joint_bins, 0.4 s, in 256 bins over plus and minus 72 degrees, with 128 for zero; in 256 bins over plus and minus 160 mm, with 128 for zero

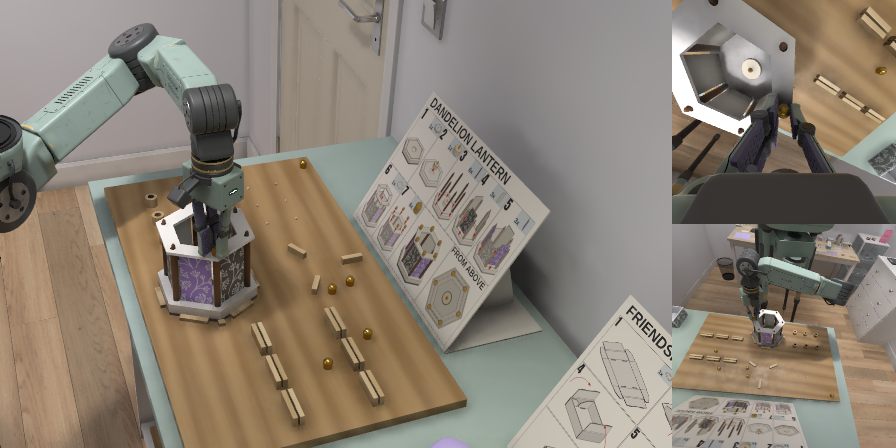R joints -20 107 67 121 64 99 60, 486 -264 171, 0 -1 -100, 22 -98 1, 14. Torso joints 607. Base. Camera -122 -1272 1054, 53 62 -58, 78 -62 5

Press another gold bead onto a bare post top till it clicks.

128 128 128 128 128 128 128 73 128 128 128 128
